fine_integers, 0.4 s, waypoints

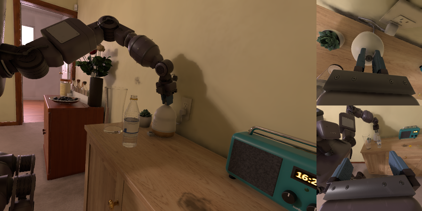R 481 -118 404, -17 98 -7, 98 17 0, 94. L 411 796 180, -7 33 -94, 98 18 -1, 20. Camera 1037 247 297, -77 61 -17, 60 79 12
48062,-11822,40433,-11269,-13395,-10461,9400,41106,79645,18013,-18295,-21912,-3126,2028

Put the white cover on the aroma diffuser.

48141,-11796,40383,-11277,-13389,-10450,9400,41172,79626,16629,-18339,-21887,-3027,0
